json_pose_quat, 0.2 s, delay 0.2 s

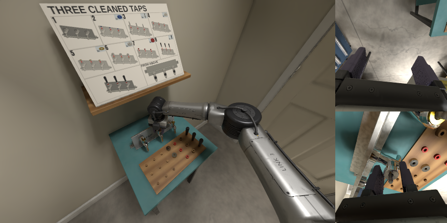R 618 -106 910, 0 0 -100, -52 -85 0, 34. L 356 353 1175, 0 0 -100, 0 -100 0, 94. Base. Head -19 44. Camera 238 -26 1424, 68 -23 -69, -32 -95 0
{"right": {"position": [0.618, -0.106, 0.910], "rotation": [0.001, 0.962, -0.272, -0.001], "gripper": 0.034}, "left": {"position": [0.356, 0.353, 1.175], "rotation": [0.000, -1.000, -0.001, 0.000], "gripper": 0.094}, "base": [0.000, 0.000, 0.000], "head": [-0.329, 0.767]}

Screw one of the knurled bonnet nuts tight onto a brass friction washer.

{"right": {"position": [0.618, -0.106, 0.911], "rotation": [0.001, 0.983, 0.186, 0.000]}}
